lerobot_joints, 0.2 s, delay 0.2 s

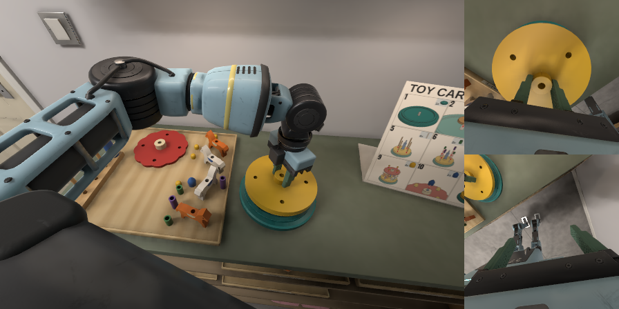R joints 143 55 -68 124 -47 115 -98, 300 -246 364, 0 0 -100, 0 -100 0, 110. L joints 118 15 -98 87 94 -84 27, 511 29 88, 0 0 -100, -70 -72 0, 36. Torso joints 427. Base. Head 23 46. Camera 177 31 488, 64 27 -72, 39 -92 0
{"right_j1.pos": 143.2, "right_j2.pos": 55.3, "right_j3.pos": -68.3, "right_j4.pos": 123.6, "right_j5.pos": -47.5, "right_j6.pos": 115.1, "right_j7.pos": -98.4, "right_grip.pos": 100, "left_j1.pos": 118.0, "left_j2.pos": 15.0, "left_j3.pos": -97.5, "left_j4.pos": 87.0, "left_j5.pos": 94.1, "left_j6.pos": -83.7, "left_j7.pos": 27.3, "left_grip.pos": 33, "t1.pos": 427.4, "forward.pos": 0.0, "left.pos": 0.0, "turn_left.pos": 0.0, "pan.pos": 22.9, "tilt.pos": 45.9}

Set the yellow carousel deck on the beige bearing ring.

{"right_j1.pos": 143.2, "right_j2.pos": 55.3, "right_j3.pos": -68.3, "right_j4.pos": 123.6, "right_j5.pos": -47.5, "right_j6.pos": 115.1, "right_j7.pos": -98.4, "right_grip.pos": 100, "left_j1.pos": 117.0, "left_j2.pos": 14.9, "left_j3.pos": -97.9, "left_j4.pos": 87.1, "left_j5.pos": 93.2, "left_j6.pos": -83.0, "left_j7.pos": 28.0, "left_grip.pos": 24, "t1.pos": 427.5, "forward.pos": 0.0, "left.pos": 0.0, "turn_left.pos": 0.0, "pan.pos": 22.9, "tilt.pos": 45.9}
